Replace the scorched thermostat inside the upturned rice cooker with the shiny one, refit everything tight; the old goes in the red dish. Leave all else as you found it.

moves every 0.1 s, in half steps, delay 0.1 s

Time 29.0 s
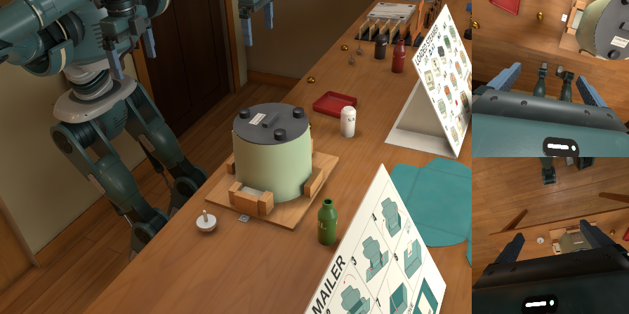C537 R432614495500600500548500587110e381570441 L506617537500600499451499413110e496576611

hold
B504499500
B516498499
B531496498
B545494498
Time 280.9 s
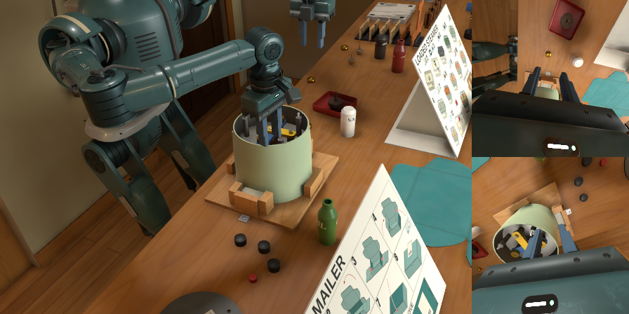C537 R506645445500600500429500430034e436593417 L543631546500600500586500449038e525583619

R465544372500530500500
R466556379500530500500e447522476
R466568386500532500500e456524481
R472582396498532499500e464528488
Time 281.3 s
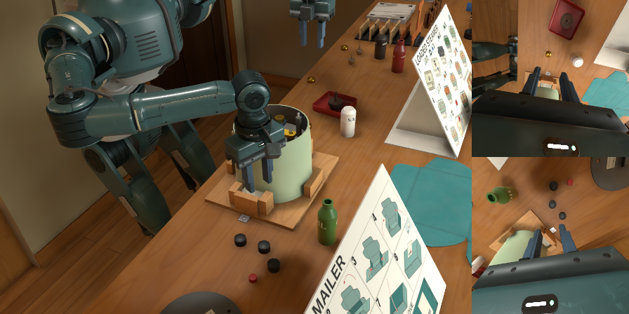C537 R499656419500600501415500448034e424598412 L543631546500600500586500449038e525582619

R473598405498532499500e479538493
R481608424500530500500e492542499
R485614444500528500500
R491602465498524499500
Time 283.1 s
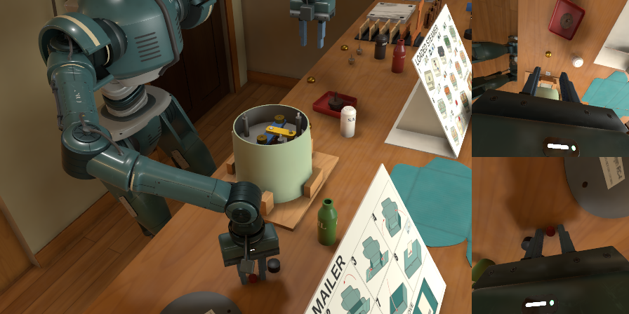C537 R494696400500600500402500478030e424615414 L543631546500600500586500449038e525583619

hold
hold
R500500500500500500470
hold
hold
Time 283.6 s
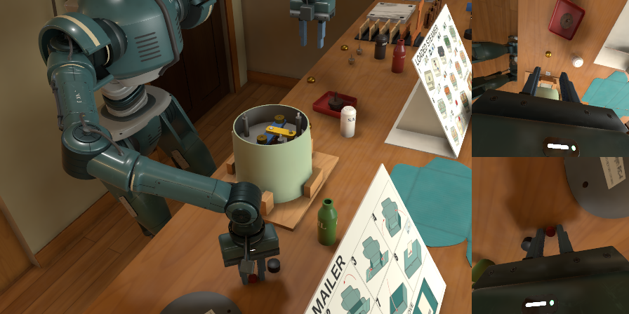C537 R494696400500600500402500478018e424615414 L543631546500600500586500449038e525583619

hold
hold
hold
R499482502500496500500
R501446504500492500500
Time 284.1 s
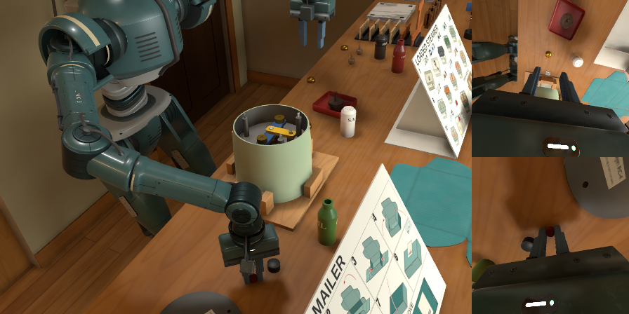C537 R494696400500600500403500478017e424615414 L543631546500600500586500449038e525583619

R507410517498486499500
R515388539500478500500
R522386562500472500500
R528392579500470500500
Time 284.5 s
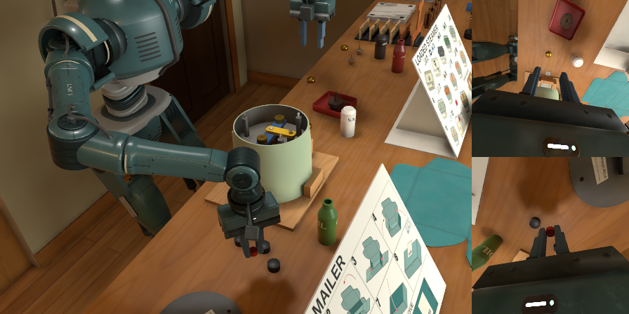C537 R496674408500600500407500463017e422605412 L543631546500600500586500449038e525583619

R534402594500472500500e531456508 Le501500498
R538410601501472503500e546460515
R539422606501472503500e550462521
R541430611502472501500
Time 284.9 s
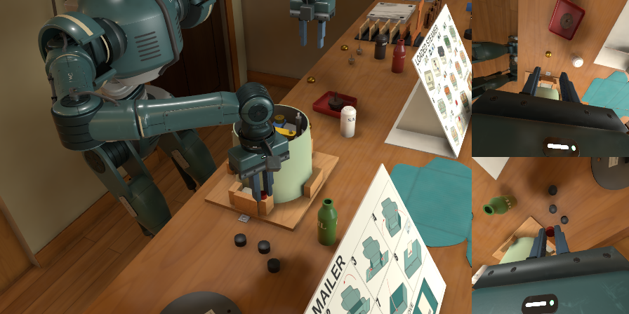C537 R504654428500600500417500445017e430597414 L543631546500600500586500449038e525582619

R542436615500472500500
R543442618500472500500
R546454623500472500500
R545466625500472500500
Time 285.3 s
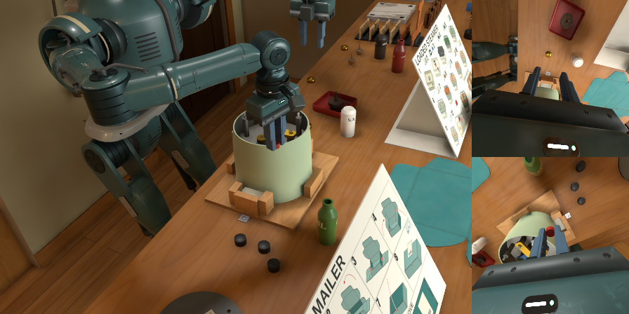C537 R513642453500600499430499429017e445591423 L543631546500600500586500449038e525583619

R541482611500474500500
R533502585502480501500
R522516556503488499500
R509522528501492498500
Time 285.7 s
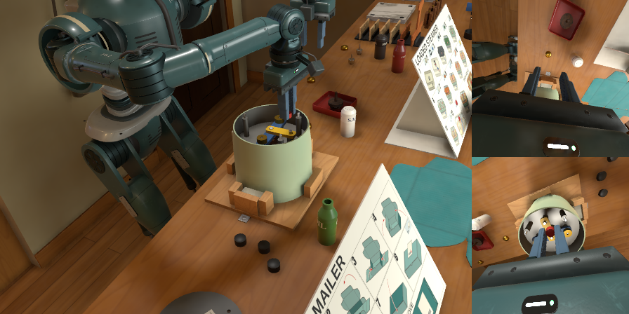C537 R520641472500600500441500419017e456590433 L543631546500600500586500449038e525583619

R503518509
R501508503500498500500
hold
hold
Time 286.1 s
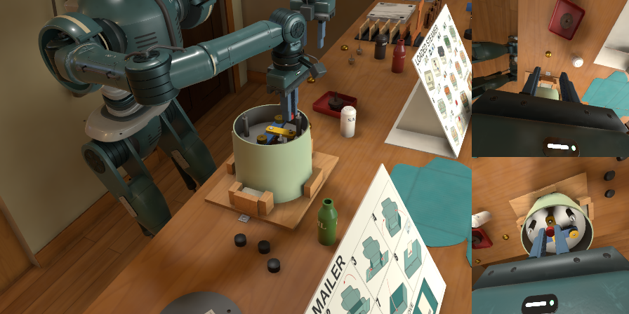C537 R521643474500600500443500418017e457591434 L543631546500600500586500449038e525583619

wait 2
R501522498
R501544496
R501546498
R501532498
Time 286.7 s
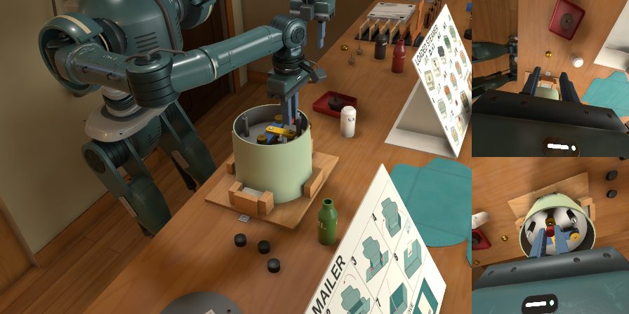C537 R521649473500600500443500418017e457595434 L543631546500600500586500449038e525583619

R500522500
R500518500
hold
hold
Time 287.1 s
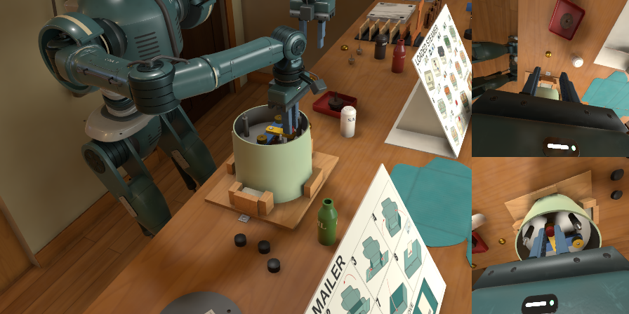C537 R521653473500600500443500418017e457596433 L543631546500600500586500449038e525583619

hold
R501510498
R501518498
R501526498
R501532498
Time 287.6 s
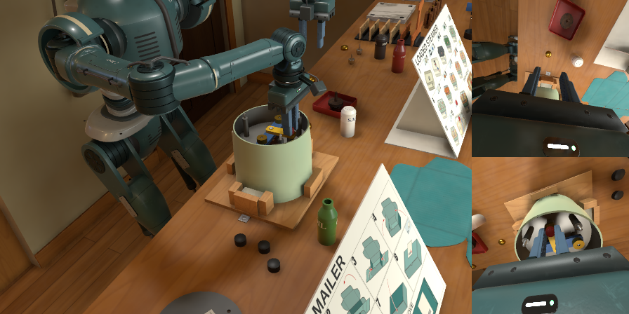C537 R521654473500600500443500418017e457597433 L543631546501600500586500449038e525583619

R501532498
hold
R501522498
R501512498
